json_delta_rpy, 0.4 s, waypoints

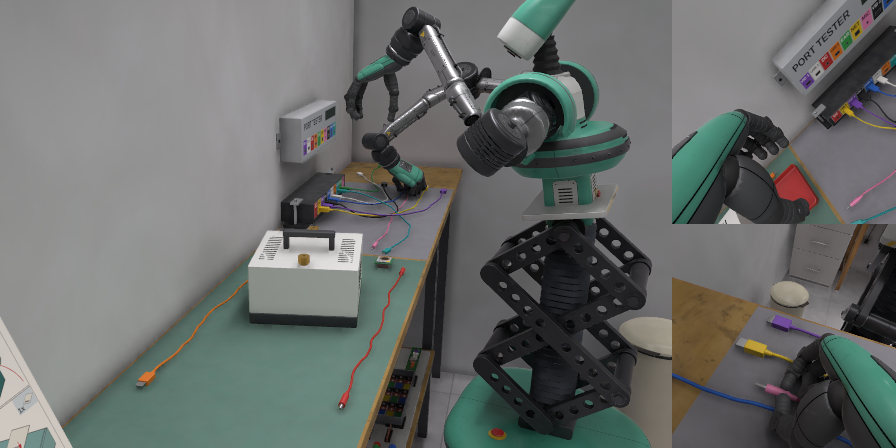R 462 -161 -3, 15 -43 -89, -98 -21 -7, 0, tips 18 36 106, 19 54 108, 6 44 66, -9 40 58, -21 40 52. L 373 332 308, 0 0 -100, -100 0 0, 61, tips 15 -9 125, 21 -85 126, 4 -85 125, -12 -86 122, -27 -87 110. Base. Camera -232 1736 538, 42 -85 -30, -89 -45 1

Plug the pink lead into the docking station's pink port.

{"right": {"position": {"x": 0.1, "y": 0.1, "z": 10.2}, "rotation": {"roll": -0.1, "pitch": 0.5, "yaw": 0.0}, "thumb": {"thumb_x": 0.0, "thumb_y": 5.8, "thumb_z": -2.8}, "index": {"index_x": 1.0, "index_y": -5.0, "index_z": -2.8}, "middle": {"middle_x": 0.0, "middle_y": 1.0, "middle_z": -3.1}, "ring": {"ring_x": 0.0, "ring_y": 0.8, "ring_z": -0.7}, "little": {"little_x": 0.1, "little_y": 0.7, "little_z": -0.9}}, "left": {"position": {"x": 0.4, "y": 0.0, "z": -0.1}, "thumb": {"thumb_x": 0.1, "thumb_y": 0.3, "thumb_z": 0.0}, "index": {"index_x": 0.0, "index_y": 0.6, "index_z": 0.0}, "middle": {"middle_x": 0.0, "middle_y": 0.4, "middle_z": 0.0}, "ring": {"ring_x": 0.0, "ring_y": -0.2, "ring_z": 0.0}, "little": {"little_x": 0.0, "little_y": -0.1, "little_z": 0.0}}, "base": {"forward": 0.1, "left": -0.2, "turn_left": 0.0}}
